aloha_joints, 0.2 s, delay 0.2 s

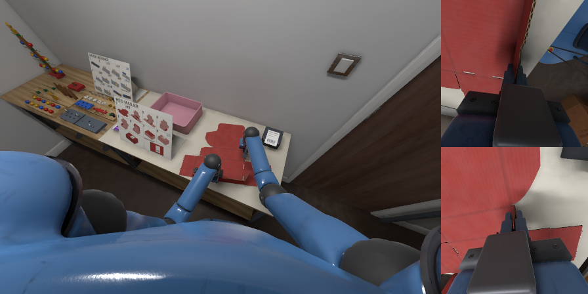R joints -16 26 65 -3 -82 16, 608 -70 42, 17 0 -99, 2 -100 0, 10. L joints -22 -4 107 0 -101 -67, 388 90 45, 3 -1 -100, -100 -1 -3, 7. Torso joints 676. Base. Camera 98 12 848, 53 8 -84, 16 -99 0
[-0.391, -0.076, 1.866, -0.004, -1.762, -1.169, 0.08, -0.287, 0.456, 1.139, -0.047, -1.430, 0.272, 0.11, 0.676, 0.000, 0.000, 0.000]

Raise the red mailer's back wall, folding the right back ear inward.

[-0.393, -0.073, 1.851, -0.005, -1.762, -1.176, 0.00, -0.298, 0.418, 1.211, -0.066, -1.440, 0.282, 0.07, 0.676, 0.000, 0.000, 0.000]
